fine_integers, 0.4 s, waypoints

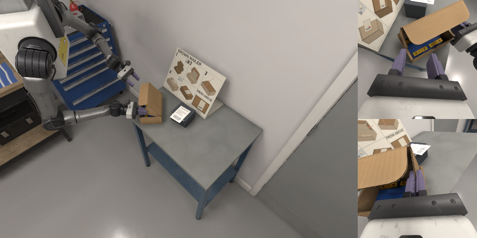R 406 -161 962, 96 -25 -15, -25 -97 -3, 2. L 382 48 1025, 60 -57 -56, -74 -66 -13, 49. Base. Camera 412 -1005 1949, 14 59 -79, 97 -25 -1
40551,-16146,96188,22587,-3185,19419,199,38242,4757,102471,22885,-11280,12972,4900,0,0,0

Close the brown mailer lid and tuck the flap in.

40602,-16158,96213,22533,-3194,19468,37,39201,1777,105377,21936,-14502,9919,4900,-3,-1,0
